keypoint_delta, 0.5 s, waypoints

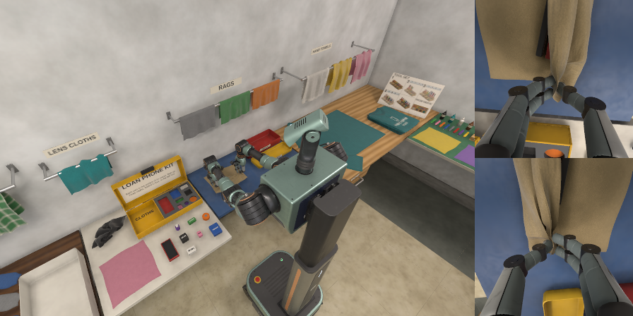R -22 1237 1175, -9 100 1, -59 -6 80, 0, tips 0 -9 146, 12 6 147, -12 7 148. L -187 1237 1056, 2 100 10, 59 7 -81, 0, tips 0 11 146, 12 -4 147, -12 -6 148. Base. Camera 2072, -2 69 73, 100 3 0

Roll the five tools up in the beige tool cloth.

R502496499498500496499501497t500520490i500486493m500483492 L500496498503500499503501499t500481491i500514494m500516492 B500500500
